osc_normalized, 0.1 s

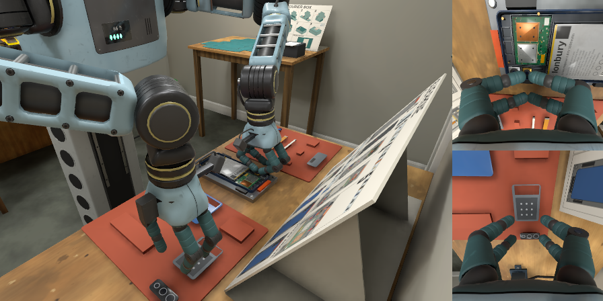R 427 -274 64, 0 0 -100, 97 -23 0, 39, tips 19 -28 131, 19 27 131, -19 27 131, -19 -28 131. L 437 34 11, 8 2 -100, -97 21 -7, 2, tips 19 8 109, 19 -10 109, -19 -6 108, -19 7 108. Base. Camera 625 -497 405, -41 76 -51, 88 47 -2

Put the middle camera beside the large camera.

[0.000, 0.000, 0.000, 0.000, 0.000, 0.000, 0.31, 0.000, 0.000, 0.000, 0.000, 0.000, 0.000, 0.000, 0.000, 0.000, 0.000, 0.000, 0.000, 0.000, 0.000, 0.000, 0.000, 0.000, 0.000, 0.87, 0.000, 0.007, 0.000, 0.000, -0.006, 0.000, 0.000, -0.007, 0.000, 0.000, 0.007, 0.000, 0.000, 0.000, 0.000]
